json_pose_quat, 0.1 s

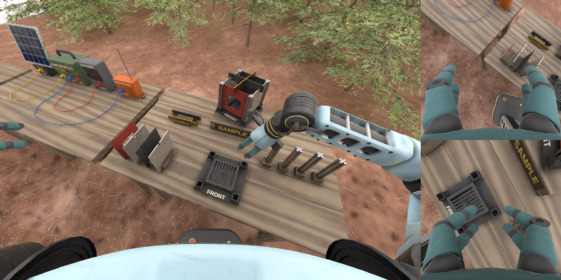R 412 -137 173, 21 26 -94, 66 -75 -6, 46, tips 19 -31 131, 19 31 131, -19 30 131, -19 -31 131. L 271 441 382, 58 14 -80, 31 -95 6, 112, tips 19 66 131, 19 -66 131, -19 -66 131, -19 66 131. Base. Camera 125 1 596, 60 0 -80, 1 -100 0
{"right": {"position": [0.412, -0.137, 0.173], "rotation": [0.088, -0.923, -0.345, -0.145], "gripper": 0.046, "thumb": [0.019, -0.031, 0.131], "index": [0.019, 0.031, 0.131], "middle": [-0.019, 0.030, 0.131], "ring": [-0.019, -0.031, 0.131]}, "left": {"position": [0.271, 0.441, 0.382], "rotation": [0.024, -0.936, -0.160, -0.312], "gripper": 0.112, "thumb": [0.019, 0.066, 0.131], "index": [0.019, -0.066, 0.131], "middle": [-0.019, -0.066, 0.131], "ring": [-0.019, 0.066, 0.131]}, "base": [0.000, 0.000, 0.000]}

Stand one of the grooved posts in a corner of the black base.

{"right": {"position": [0.431, -0.183, 0.194], "rotation": [0.128, -0.878, -0.417, -0.197], "gripper": 0.047, "thumb": [0.019, -0.032, 0.131], "middle": [-0.019, 0.031, 0.131]}}
